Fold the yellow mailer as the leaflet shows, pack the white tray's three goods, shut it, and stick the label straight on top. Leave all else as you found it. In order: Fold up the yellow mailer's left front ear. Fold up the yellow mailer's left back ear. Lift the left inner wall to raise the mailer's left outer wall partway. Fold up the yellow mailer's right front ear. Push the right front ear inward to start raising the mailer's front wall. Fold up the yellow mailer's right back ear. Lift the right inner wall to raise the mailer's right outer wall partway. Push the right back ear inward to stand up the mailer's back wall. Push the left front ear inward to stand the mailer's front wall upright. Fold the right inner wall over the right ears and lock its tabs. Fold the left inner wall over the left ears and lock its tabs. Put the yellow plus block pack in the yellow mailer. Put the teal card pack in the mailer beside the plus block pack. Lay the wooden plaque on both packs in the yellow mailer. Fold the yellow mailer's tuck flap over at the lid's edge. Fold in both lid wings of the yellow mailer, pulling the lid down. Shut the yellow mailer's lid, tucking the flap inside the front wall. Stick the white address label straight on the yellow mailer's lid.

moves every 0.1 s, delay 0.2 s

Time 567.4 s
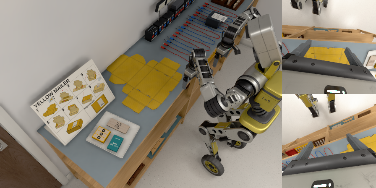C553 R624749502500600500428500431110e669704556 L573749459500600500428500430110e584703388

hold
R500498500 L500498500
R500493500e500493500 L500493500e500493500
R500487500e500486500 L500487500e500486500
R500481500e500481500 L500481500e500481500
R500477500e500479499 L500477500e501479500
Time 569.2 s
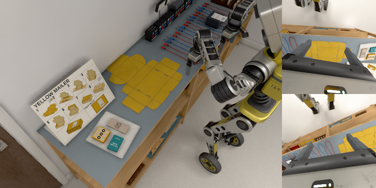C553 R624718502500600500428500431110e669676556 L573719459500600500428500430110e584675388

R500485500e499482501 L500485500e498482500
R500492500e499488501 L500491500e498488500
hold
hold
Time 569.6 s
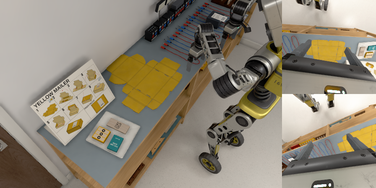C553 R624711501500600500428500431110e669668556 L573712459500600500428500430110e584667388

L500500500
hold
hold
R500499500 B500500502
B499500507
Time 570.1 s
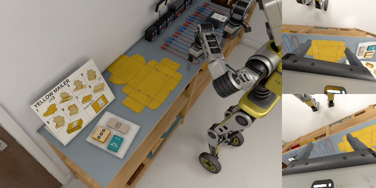C553 R624711501500600500428500431110e669667557 L573712459500600500428500430110e584666388

B497500514
B495500523
B493500532
L500500499 B492500539
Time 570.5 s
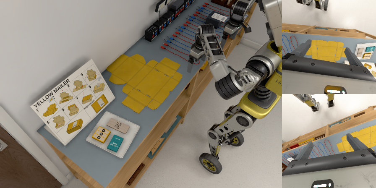C553 R623711500500600500430500429110e668666556 L573712456500600500430500429110e586666386

B491499546
B489499553
B488499559
R500500499 B487500564
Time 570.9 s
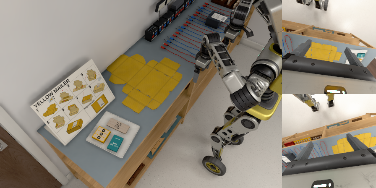C553 R621711489501600500440500420110e659666551 L578712439500600500440500420110e597666373

L500500499 B486499569
B485499574
B484499577
L501499500 B484499579
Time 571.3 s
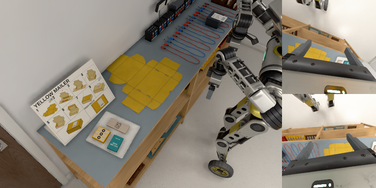C553 R621711475501600500455501411110e646667542 L587712418500600500455500411110e620666355

B484499581
B484499582
B483499582
B483498580
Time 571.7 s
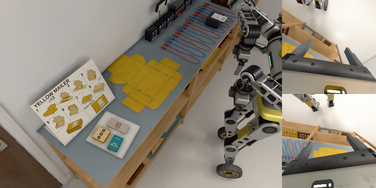C553 R625711453500600500480501402110e633667527 L608712389500600500481500402110e653666339

R501499500 B484498579
B485499576
B486499573
B486499569
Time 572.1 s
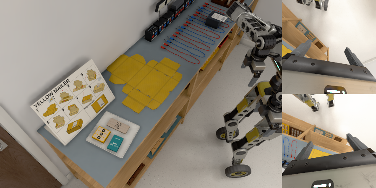C553 R635711436500600501505501400110e624666509 L633711370500600500505500400110e689666331

B487499564
B488500558
B490500552
B491500545
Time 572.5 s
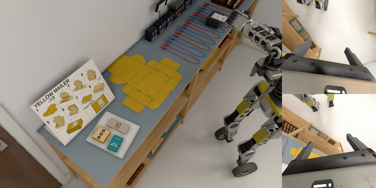C553 R645711423500600501525501403110e619666491 L658711358500600500526500403110e721666332

B492499538
L499500501 B494500530
R499500501 B496500522
B497500514
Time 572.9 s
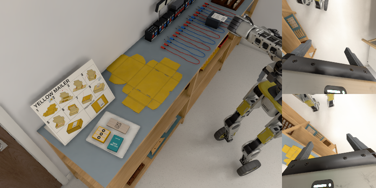C553 R653711416500600501538501407110e619666480 L674711353500600500538500408110e742666337

L499500500 B499500507
B504500510
B512500524
B521501542
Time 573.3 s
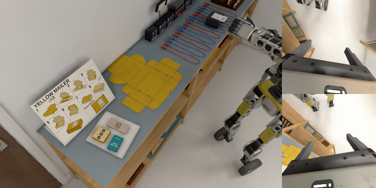C553 R655711415500600500541500409110e619666476 L679711352500600500542500409110e749666339

L500501498 B528501555
R500501498 B531502561
B530502559
B525501551
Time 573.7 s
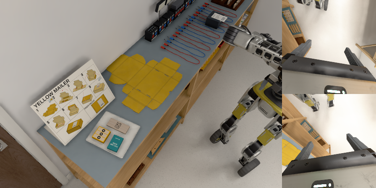C553 R652711402500600500553500415110e610666461 L684712344500600500554500416110e754666340

B518500537
B509500518
R500499502 L500499501 B502500501
L499499501 B501500490
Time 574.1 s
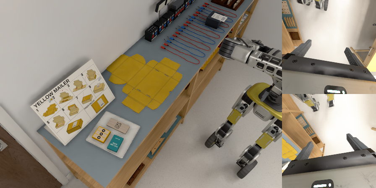C553 R651711390500600501564501423110e600667440 L690712336500600500564500423110e762666342

B505500482
B509500475
R498501499 B511500467
B514500460
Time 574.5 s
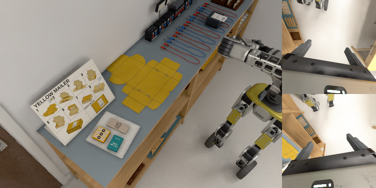C553 R648711391500600500562500421110e599666441 L685711336500600500562500421110e758665340

L500500501 B516499453
R499500500 B518499446
B520499440
L499500500 B522499435
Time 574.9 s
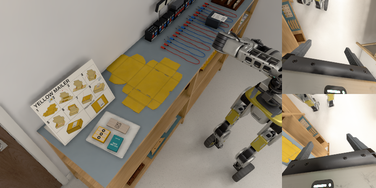C553 R637711394500600501551501414110e594667449 L666711334500600500551500414110e741665330

L499500500 B523499431
B525498426
B526498423
B526498421
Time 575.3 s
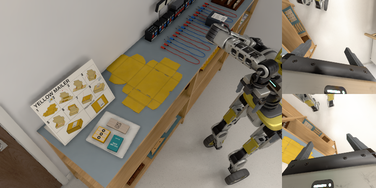C553 R622711400500600500535500406110e590667463 L641712336500600500535500406110e710665318

B526498419
B527498418
R500500501 B528498418
B527498419
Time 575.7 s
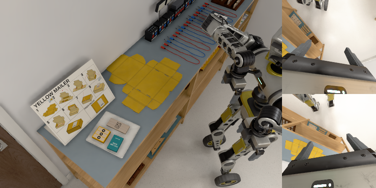C553 R602711415500600500508500400110e588667482 L603711348500600500509500400110e670665312

B526498421
B526498423
B525498426
B523498430
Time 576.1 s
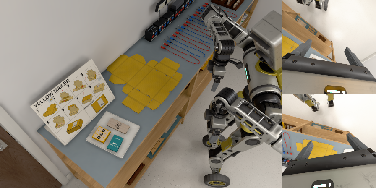C553 R588711433500600500484500401110e591667501 L572711368500600500484500401110e628665316

B521499435
B520499440
B518499446
B516499452
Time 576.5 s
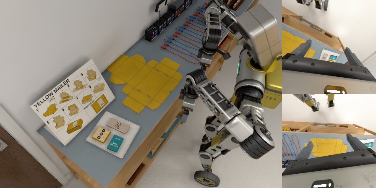C553 R580711450500600500463500407110e597667517 L551711390500600500464500407110e594665328

B514500459
L501500499 B511500466
R500500499 B508500474
R500500499 B506500483
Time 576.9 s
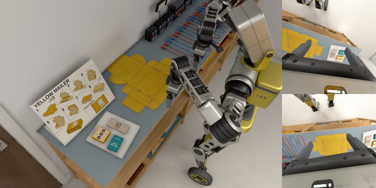C553 R577711461500600500452500412110e604667527 L540711406500600500452500412110e572665341

L501499499 B503500491
R500500499
hold
hold
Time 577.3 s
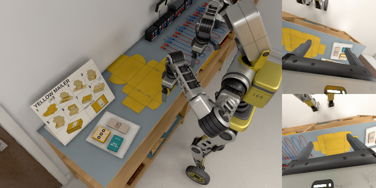C553 R575711466500600500447500415110e606667530 L536711413500600500447500415110e564665346

hold
hold
hold
R495509505500500500486 L498506502500500500460
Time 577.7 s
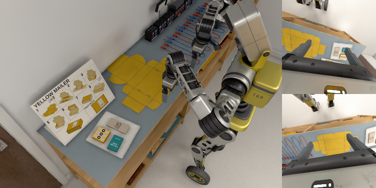C553 R576711466500600500447500415110e606667530 L536711412500600500447500415110e564665346

R488519510 L495514505500500500460
R482529516500501500500 L492523510500501500460
R478535519 L490529512499501500460
R476538521500501500500 L489532513499501500460
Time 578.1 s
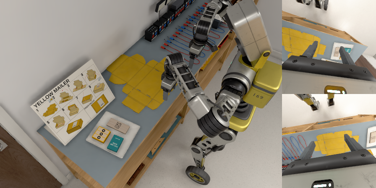C553 R573715468501600500447501415096e606669532 L536714413500600500447500415072e563666347

R475539522 L489533513500501501466
R476539521500501501500 L489533513
R476538521500501501500e498519507 L489533513500501501500
R476538521 L489533514
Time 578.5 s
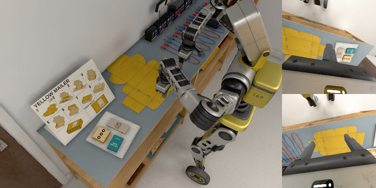C553 R563731477501600500445501416096e604679536 L531728419500600499446499416000e557664353

R476539521500501500500 L489533514500501500500
R476539521500502500500 L488533513500501500500
R476538521 L488533513500501501500
R476538520500501501500 L489533514500501501500
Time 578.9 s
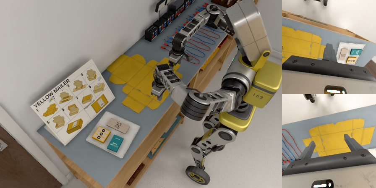C553 R551751487501600500444501417096e602689538 L525745426499600498444498417000e549664362

R477538521 L489533514
R477539521e494520494 L489533513500501500500
R476539520500501501500 L489533513
R476538520 L489533513500501501500
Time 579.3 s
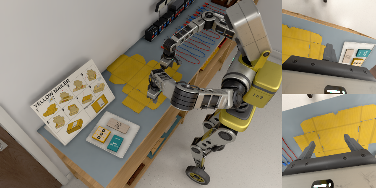C553 R541768497500600500443500418096e600700538 L521759432499600498443498418000e541666373

R478538520500501500500 L489533513500501501500
R483536515500501500500 L489533513
R489533508 L491532511500501500500
R495526503 L494529507
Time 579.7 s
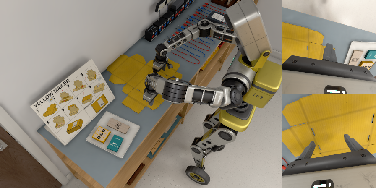C553 R532783505501600500442500419096e596710533 L516772437498600497442497418000e534672385

R499520501 L496525504
R500515500 L498520502e495514505
R500516500 L499516501e496514501
R500517500 L499510501e498508499
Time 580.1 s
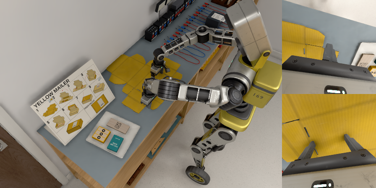C553 R529794507500600500441500419096e595718528 L513786440498600497441497419000e530680393

L498504501
hold
hold
hold
hold
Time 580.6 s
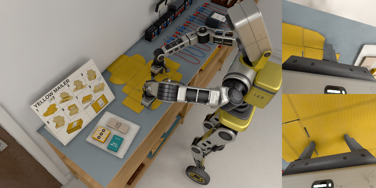C553 R529794507500600500441500419096e594718527 L514789440498600497442497419000e529684393

L497501501
L496502502
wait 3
R506517496e504503504 L503501497
R512517491 L508501493
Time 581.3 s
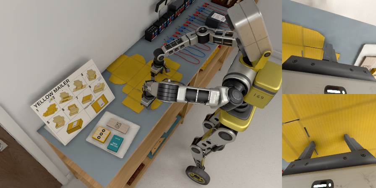C553 R529794507500600500441500419096e594718527 L513790440498600497442497419000e529684393

R518517487 L511501492
R523517483 L512500492
R523518483 L511500492
R521518485 L510500492
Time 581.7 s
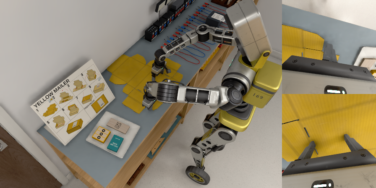C553 R531794506498600502441500419095e595716530 L516790438498600497441497419000e529683391

R515518490 L506500495
R508518495
hold
R506517496
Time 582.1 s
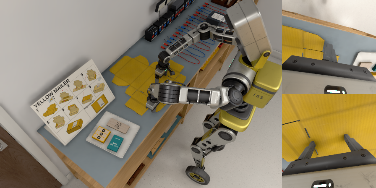C553 R536794502498600502442500419095e597715533 L520790435498600497441497419000e530681389

hold
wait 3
L500501500
hold
hold
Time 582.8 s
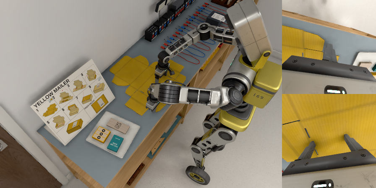C553 R536794502499600501442500419095e597716532 L521790435498600497442497419000e530681389

hold
L490495490499498502500
L481490480498496504500
L478488475498494505500
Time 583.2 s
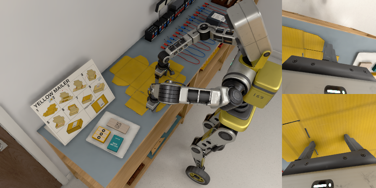C553 R536794502499600501442500419095e597716532 L521790435498600497441497419000e530681389

L479487474498493505500
L480486474497493504500e509489483
L480486473497494504500
L481486470498493504500
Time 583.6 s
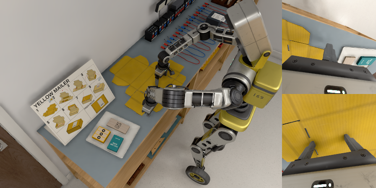C553 R536794502499600501442500419095e597716532 L511783423491599494450490414000e533678381

L483486467498491504500
L485485466498491504500
L486485466498491504500
L489488468499491503500
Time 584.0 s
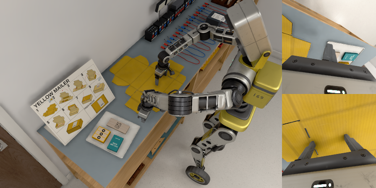C553 R536794502499600501442500419095e597716532 L504777409486598489461485409000e538674371

L493491470499492502500
L495492471499492501500
L496492471500491501500e515499481
L501495467501489500500e518500478
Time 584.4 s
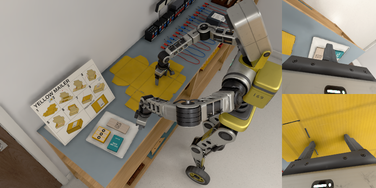C553 R536794502499600501442500419095e597716532 L500771395483598486474482405000e544674360

L506498465502488499500e521501477
L511505472504489497500e518503481
L514510482505491496500
L515515494506494495500
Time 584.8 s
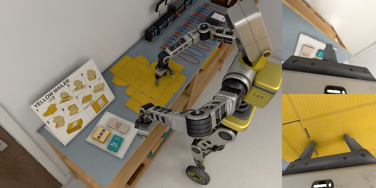C553 R536794502499600501442500419095e597716532 L502769381486598487490486402000e552674350

L516518505506497494500
L516520516506499493500
L516520525506502493500
L514519534506505494500
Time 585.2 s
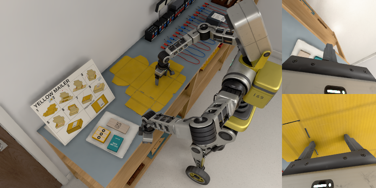C553 R536794502499600501442500419095e597716532 L509776380494600495497495400000e556677345

L512517539506507494500e486528503
L508513538505508495500e481509514
L506510537503509497500e476493526
L505508539502510498500e474488533
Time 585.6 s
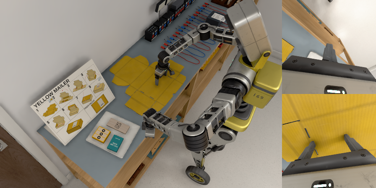C553 R536794502499600501442500419095e597716532 L516784394504600504489505401000e552689344

L505507544502513499500
L504505547502515500500
L503503539500513501500
L501501529499511501500
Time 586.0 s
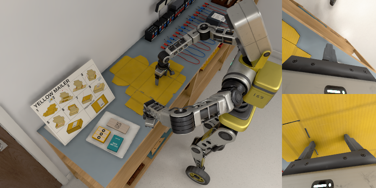C553 R536794502499600501442500419095e597716532 L518787412507600506472508404000e540685358

L500500524499510502500
L499499524499510503500
L498498527497512504500
L497497527496512505500e493495529
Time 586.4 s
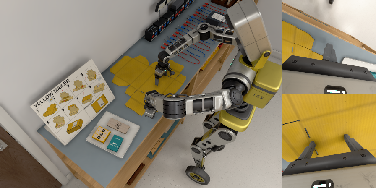C553 R536794502499600501442500419095e597716532 L519787424506600504458506410000e534683373

L497497521496510504500e495498523
L497498513497507503500
L498500506499504502500
L498500502
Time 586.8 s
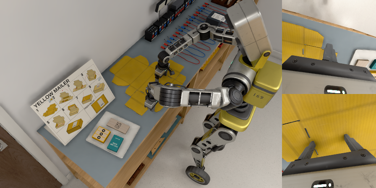C553 R536794502499600501442500419095e597716532 L519786434500600498443498418000e531681385

hold
hold
L496497492
L492491483
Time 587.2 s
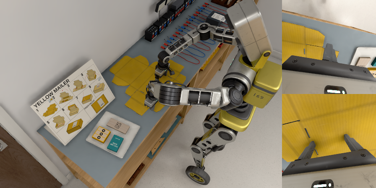C553 R536794502499600501442500419095e597716532 L518785436498600497440496420000e530680387

L488486474
L484482467
L483480464
L484481466
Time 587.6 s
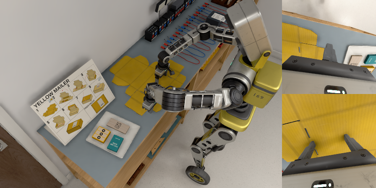C553 R536794502499600501442500419095e597716532 L515780427498600498440497420000e533679379

L488486473
L491491482
L495496491
hold
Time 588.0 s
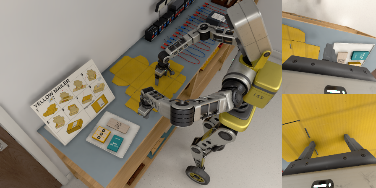C553 R536794502499600501442500419095e597716532 L509773414498600498440497420000e540679363

hold
hold
L498500500
L498500499500499500500
L497499496500498500500
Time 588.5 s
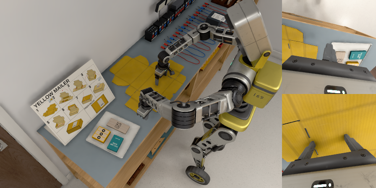C553 R536794502499600501442500419095e597716532 L508772412498600497440497420000e541679361

L496499492499497501500
L495498489499496501500
L496497486499495501500e507499491
L495497483499494501500e509499488
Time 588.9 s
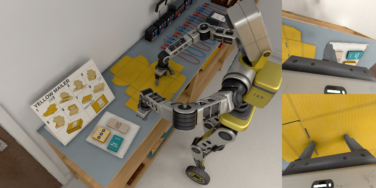C553 R536794502499600501442500419095e597716532 L507771410497600497443495418000e542679360

L495497481500494501500e510502486
L496498479500493501500e511503485
L498499479500492500500
L500500479500491500500
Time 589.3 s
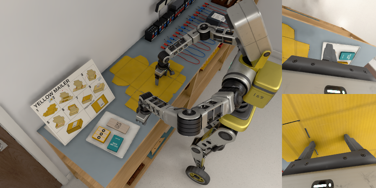C553 R536794502499600501442500419095e597716532 L506769403496600496449494414000e545680354

L501502480501491499500
L503504482501492499500
L504507485502492498500
L506509489502492498500e511517486
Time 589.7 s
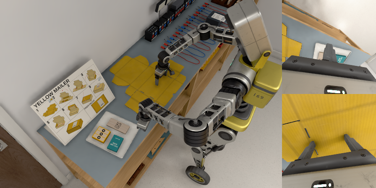C553 R536794502499600501442500419095e597716532 L506769394496600497461496408000e551684346

L508511494503493497500e510524486
L509513500503495496500e507526489
L509514505503496496500e504525493
L509514510504497496500e503526495
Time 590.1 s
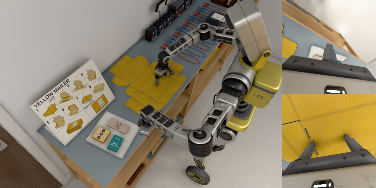C553 R536794502499600501442500419095e597716532 L509772388499600501472501404000e556691340

L509514516504499496500e500527498
L509513521504501496500e496528502
L508512525503502496500e493527505
L507510528503503497500e490525510
